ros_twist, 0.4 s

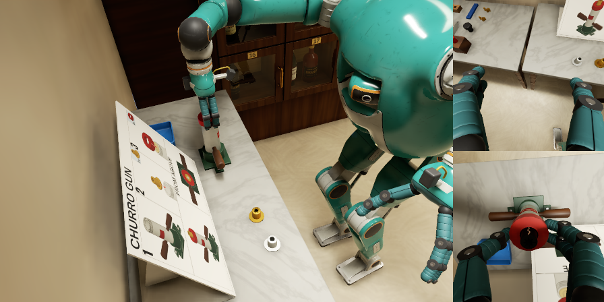R 557 -84 152, -1 -1 -100, 11 99 -1, 47, tips 0 -33 145, 12 32 146, -12 32 146. L 393 422 182, 69 10 -72, 6 -100 -8, 126, tips 0 75 145, 12 -74 147, -12 -74 147. Base. Camera 733 627 711, -21 -69 -69, -93 37 -9

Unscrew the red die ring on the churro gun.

right_twist: {linear: {x: 0.000, y: 0.001, z: 0.001}, angular: {x: 0.00, y: 0.02, z: 1.96}}
right_gripper: {position: 0.033}
right_thumb: {thumb_x: 0.000, thumb_y: 0.000, thumb_z: 0.000}
right_index: {index_x: 0.000, index_y: 0.000, index_z: 0.000}
right_middle: {middle_x: 0.000, middle_y: 0.000, middle_z: 0.000}
left_twist: {linear: {x: 0.000, y: 0.000, z: 0.000}, angular: {x: 0.00, y: 0.00, z: 0.00}}
left_gripper: {position: 0.126}
left_thumb: {thumb_x: 0.000, thumb_y: 0.000, thumb_z: 0.000}
left_index: {index_x: 0.000, index_y: 0.000, index_z: 0.000}
left_middle: {middle_x: 0.000, middle_y: 0.000, middle_z: 0.000}
cmd_vel: {linear: {x: 0.000, y: 0.000}, angular: {z: 0.000}}
